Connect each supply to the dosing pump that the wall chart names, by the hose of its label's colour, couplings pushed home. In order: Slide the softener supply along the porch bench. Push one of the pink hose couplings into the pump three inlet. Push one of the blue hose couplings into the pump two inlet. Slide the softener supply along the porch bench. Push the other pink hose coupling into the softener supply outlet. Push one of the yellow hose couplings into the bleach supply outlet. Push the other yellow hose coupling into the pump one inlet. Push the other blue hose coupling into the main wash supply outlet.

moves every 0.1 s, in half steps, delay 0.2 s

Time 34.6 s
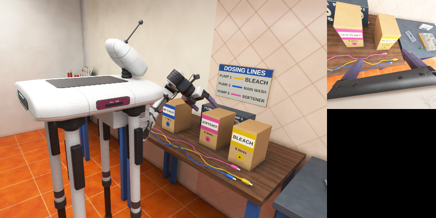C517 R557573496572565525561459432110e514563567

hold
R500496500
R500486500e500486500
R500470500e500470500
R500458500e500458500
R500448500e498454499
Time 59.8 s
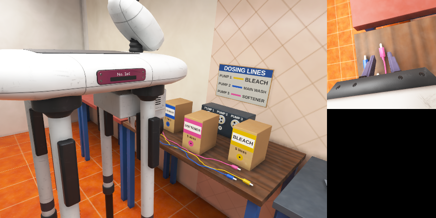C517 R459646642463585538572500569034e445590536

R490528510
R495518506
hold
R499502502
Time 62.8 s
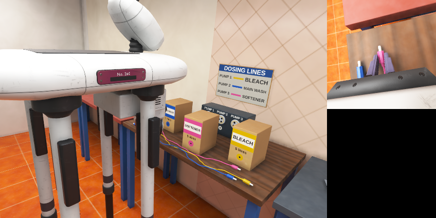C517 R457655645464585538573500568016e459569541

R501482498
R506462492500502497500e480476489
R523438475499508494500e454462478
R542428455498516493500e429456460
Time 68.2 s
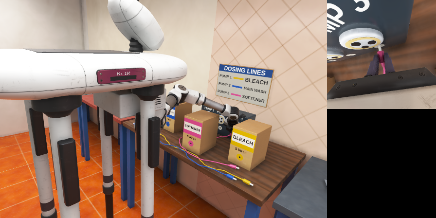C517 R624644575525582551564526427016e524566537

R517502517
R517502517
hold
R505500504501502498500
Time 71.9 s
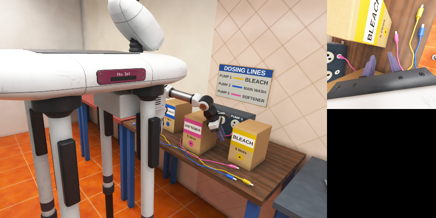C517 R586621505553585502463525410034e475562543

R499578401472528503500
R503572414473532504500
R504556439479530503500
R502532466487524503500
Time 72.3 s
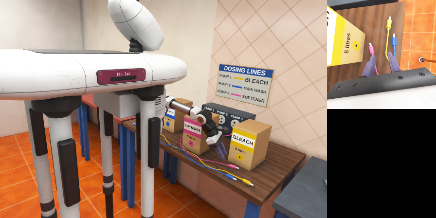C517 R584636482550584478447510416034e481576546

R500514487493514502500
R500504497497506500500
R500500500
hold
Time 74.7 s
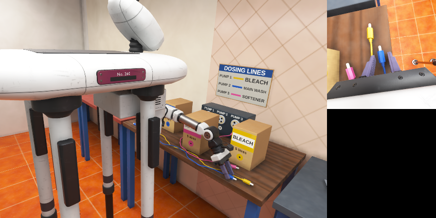C517 R589653468543581461432500426034e494590546

hold
hold
hold
hold
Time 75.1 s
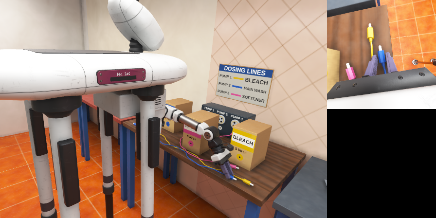C517 R589654468543581461432500426018e494590546

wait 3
R497482500
R492460504
R473438520499496504500
R453426539496490507500
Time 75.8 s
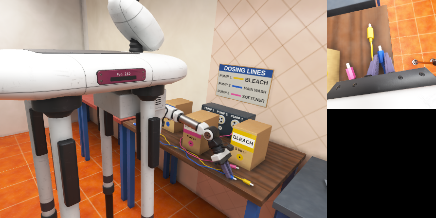C517 R589652468543581461432500426016e493590546

R428438560492486509500
R412458573491482511500
R404470576490480512500
R401476576490478512500
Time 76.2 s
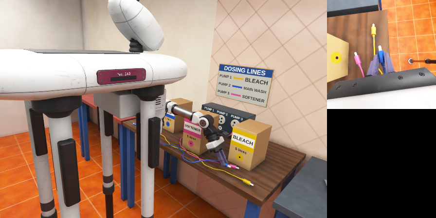C517 R580639476542582462438496422016e479581546

R401480576490478512500
R398482577491476511500
R403484581492474509500
R406484586494472508500
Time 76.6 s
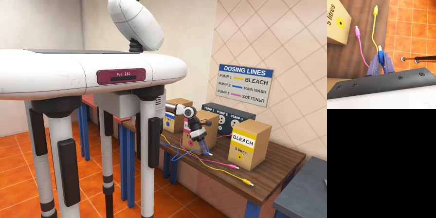C517 R560633492542583462451485414016e448578538

R414480592495472506500
R422476599496472505500
R428472604496472505500
R431470606498472506500
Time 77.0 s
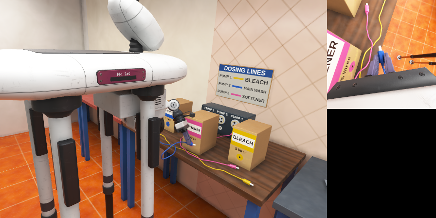C517 R540629510545583467470479407016e424577521

R437470608499470504500
R445474610497468503500
R478478614495466503500
R518484613495466503500
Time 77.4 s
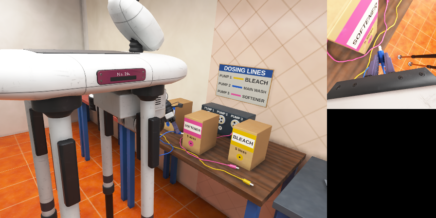C517 R524622535549584477494476403016e414575509

R560488604496470502500
R585488595497472500500
R595486589497476500500
R597484587497478500500
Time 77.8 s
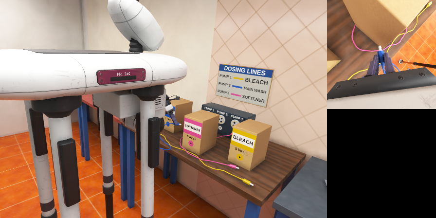C517 R527619556551584483515472405016e420572517

R598482588497480500500
R598482588497482500500
R598486586497482497500
R600492583495482496500
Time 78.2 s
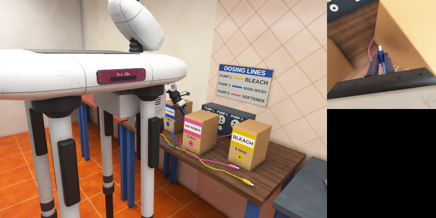C517 R546616575553584488530469410016e439568532

R605506574491482495500
R610524562488480493500
R610548536486478486500
R606566510484478482500
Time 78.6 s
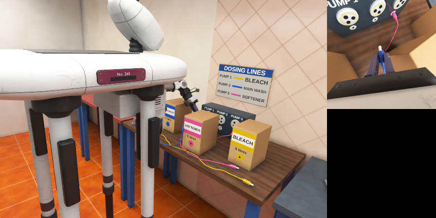C517 R567615592556583491540463416016e463569542

R595578485481478479500
R584582471481476476500
R566578474480474473500
R548570483480474473500
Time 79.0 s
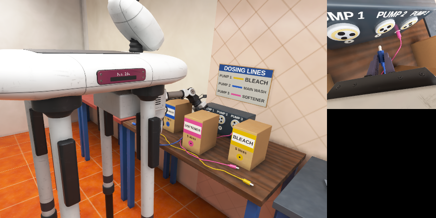C517 R588627596566575490547449428016e478581546

R529552490485480477500
R515534494491486485500
R504516498
R501506498498498499500
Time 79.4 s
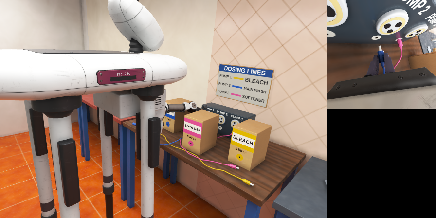C517 R598641592579561494548432445016e478595545

hold
hold
hold
hold
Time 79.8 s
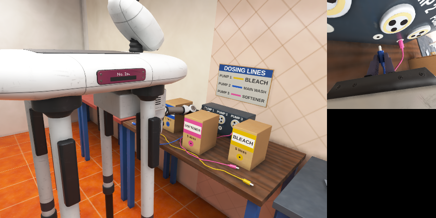C517 R599643592581558495547429448016e477598544

R504500501
R509502505500498500500
R514502509
R517500514500498500500
R519500515
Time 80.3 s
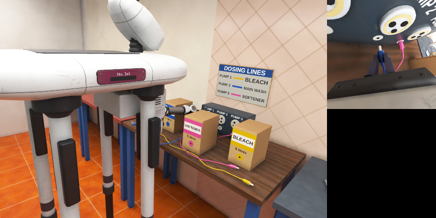C517 R600643592581558496548429448016e478598545

R517500514
R517500514
R517500514500498500500
R517500514501498498500
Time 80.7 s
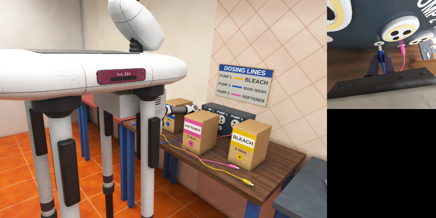C517 R604643595581558496548429448016e483598545

R517500514501498498500
R520502517503496497500
R520502514
R520502514503496497500
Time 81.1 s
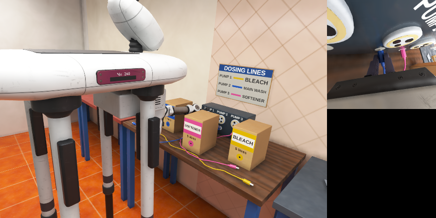C517 R607644598581558496548429448016e488598545

hold
R505500504501498498500
R498498499500500500500
R497498497
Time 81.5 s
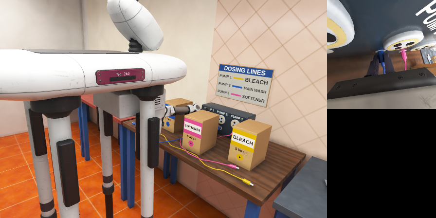C517 R608644599581558497548429448016e490599545

hold
hold
R497498497500502500518
hold
hold
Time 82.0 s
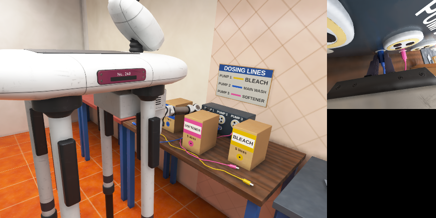C517 R608644599581558497549430448016e489598545

hold
hold
hold
hold
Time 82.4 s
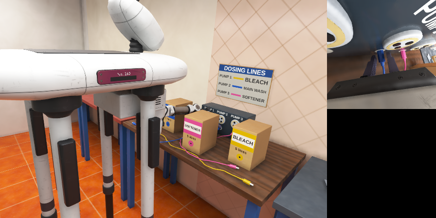C517 R607643598581558496548430448034e489598545

R493494499502498501500
R481486498503496505500
R467480493511504515500
R458478489517514524500
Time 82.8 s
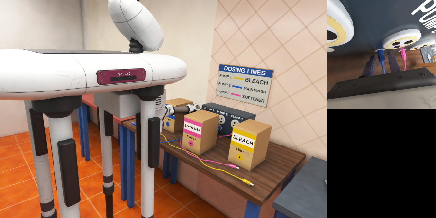C517 R606643598581559497549430448034e488598545

R448478491519520534500
R441480496519522539500
R430482510524524543500
R420482522526526544500
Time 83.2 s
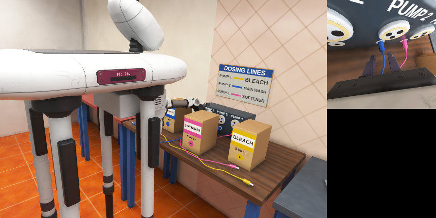C517 R597638596568573498555447435034e483587546

R407478528527526546500
R396470523527526546500
R391458504525524542500
R392452481523522535540e441412475
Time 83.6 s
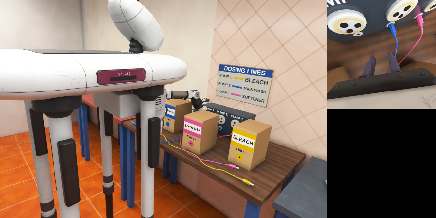C517 R579634601541591504553480418034e482572546

R398454455517520527540e426418467
R406460435510520519540e413450467
R411468422500524513540e407478468
R415476415491528508540e409490466
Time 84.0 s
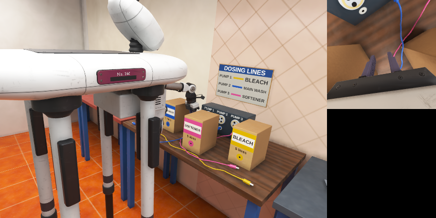C517 R556624595521597514541504409034e470555541

R418480407483530504540
R419484403481532505540
R430482399484534507536e427520469
R446478399490534510500e442520473
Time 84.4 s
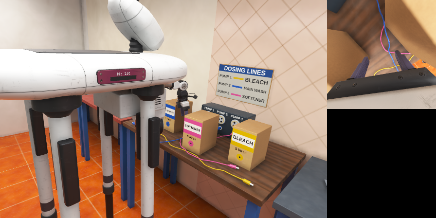C517 R538619577518598504522500402074e451551533

R474486403492532509500
R496494411495530509500
R510504431502528510500
R512508453508524509500e511504509
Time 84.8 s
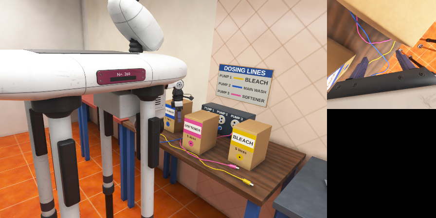C517 R529615556511599495499495400085e439553527

R509508474508518506500e505518512
R507506488505510504500e503522513
R505504497502504501500
hold
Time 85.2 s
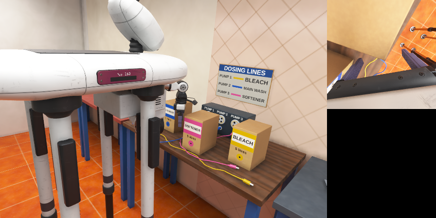C517 R531616548505600499483500401110e440553528

hold
hold
R507504501
R520510501
R533516501
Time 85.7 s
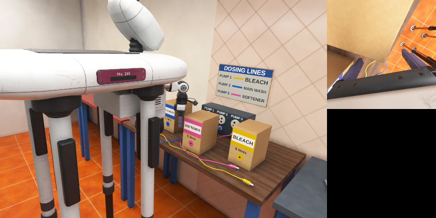C517 R532617547505600499482500402110e441555529

R542518503
R543516502
R541510500501500498500
R537504502
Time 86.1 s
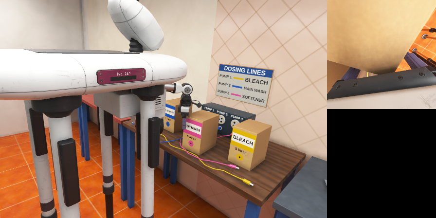C517 R539620548504600499482499402110e446556532

R532502505
R532500511500502500500
R536500516500504500500
R551498523
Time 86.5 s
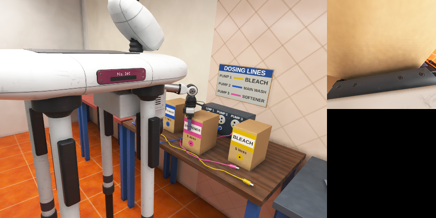C517 R546621548504600499482499402110e453556536

R561498530502498494500
R561498527501500496500
R558496527
R559496525502500494500
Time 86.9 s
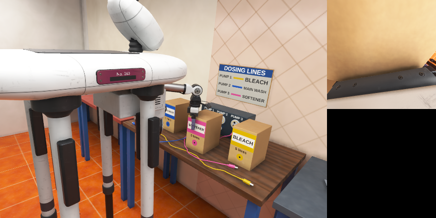C517 R553622552503600498478499402110e461557539

R561496527502500494500
R559494525502502494500
R555494524
R546494520
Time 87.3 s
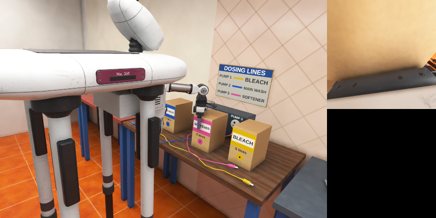C517 R563622557502600498476499403110e472558542

R531494513
R509490508501498493500
R489484507
R475472508501498496500
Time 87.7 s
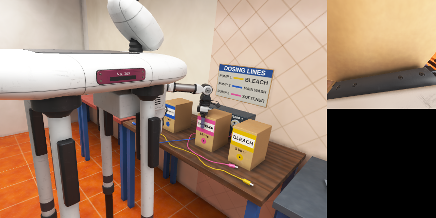C517 R568622559502600498475499403110e479559543

R468466505
R477478499
hold
hold
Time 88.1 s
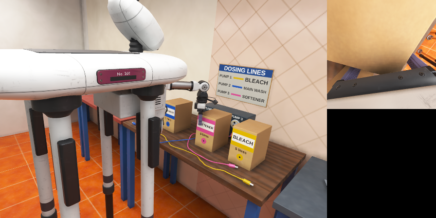C517 R564617560505600499476500403110e473557542

R500500500
R497500500
R487500494
R471502484
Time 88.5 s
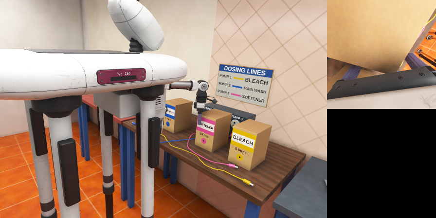C517 R563616560505600499476500403110e472557542

R445504463498500499500
R426508442498500496460
R424514422498500490460
R437522410496502486460
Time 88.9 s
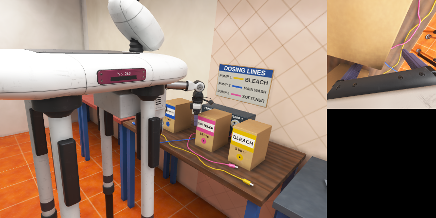C517 R555617555506600498476500403110e465556540

R477532396492504481500
R519540389491506480460
R555542392492508481465
R577542400492508481500
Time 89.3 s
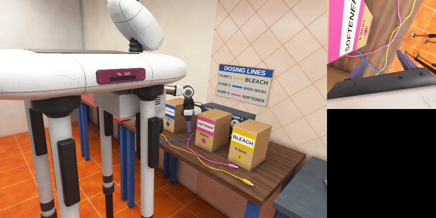C517 R546622535518598495474500403077e446560534

R589542407494508479500
R597542414494508479500
R602542420492508481500
R602544426492508481500
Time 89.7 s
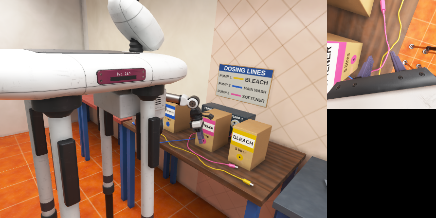C517 R562631514531595490468500405049e454567539

R600542435494508479500e587560523
R594540445494508479500
R572532463492506481500
R546524478494506485500
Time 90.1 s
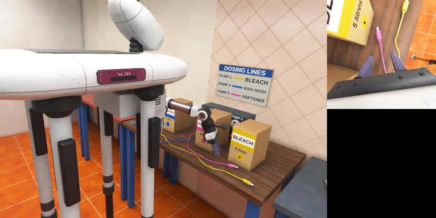C517 R583640499543589482463500407049e474576545

R523514491496504489500
R512508495498502493500
hold
R502502501500500497500
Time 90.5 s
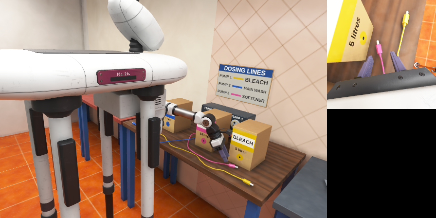C517 R592644494550584477459500409049e481586546

hold
hold
R507506495
R516516490
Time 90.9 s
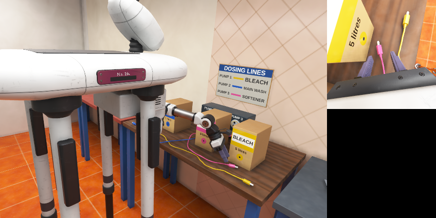C517 R592644494551583477459500409049e481587546

R524528486
R527536489
R520534491
R512528495
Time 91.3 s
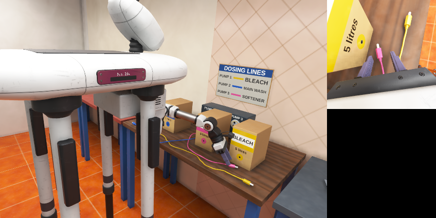C517 R596649492551583477459500409049e485589546

R508516496
R504508498
hold
hold
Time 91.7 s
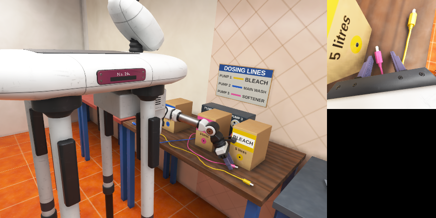C517 R599654491551583477459500409049e489593546

R500500500500500500460
R500500500500500500460
R500500500500500500460
hold
R500500500500500500462
hold
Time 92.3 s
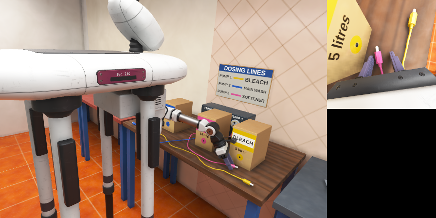C517 R599654491551583477459500409038e489593546

hold
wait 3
R497490500
R493476502500498500500
R483458514500484503500
